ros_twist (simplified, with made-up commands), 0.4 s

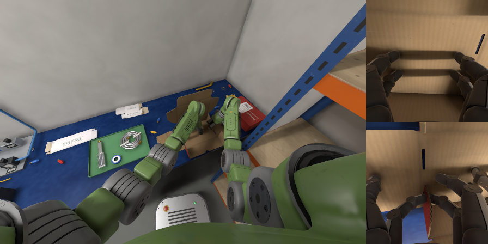R 554 -298 28, 14 21 -97, -24 95 17, 88, tips 19 -83 142, 18 21 146, -18 7 140, -18 -7 140. L 520 -151 18, 1 0 -100, -25 97 0, 91, tips 18 53 147, 18 -54 147, -18 -53 147, -18 52 147. Base. Head -9 54. Camera 101 -10 749, 58 -10 -81, -17 -99 0

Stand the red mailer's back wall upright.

right_twist: {linear: {x: 0.000, y: -0.001, z: -0.001}, angular: {x: 0.00, y: 0.00, z: 0.00}}
right_gripper: {position: 0.066}
right_thumb: {thumb_x: -0.010, thumb_y: 0.081, thumb_z: 0.026}
right_index: {index_x: 0.000, index_y: 0.000, index_z: 0.000}
right_middle: {middle_x: 0.000, middle_y: 0.000, middle_z: 0.000}
right_ring: {ring_x: 0.000, ring_y: 0.000, ring_z: 0.000}
left_twist: {linear: {x: 0.001, y: -0.001, z: 0.000}, angular: {x: 0.00, y: 0.00, z: 0.00}}
left_gripper: {position: 0.095}
left_thumb: {thumb_x: 0.000, thumb_y: 0.000, thumb_z: 0.000}
left_index: {index_x: 0.000, index_y: 0.000, index_z: 0.000}
left_middle: {middle_x: 0.000, middle_y: 0.000, middle_z: 0.000}
left_ring: {ring_x: 0.000, ring_y: 0.001, ring_z: -0.003}
cmd_vel: {linear: {x: 0.000, y: -0.001}, angular: {z: -0.002}}
head: {pan: 0.00, tilt: 0.00}
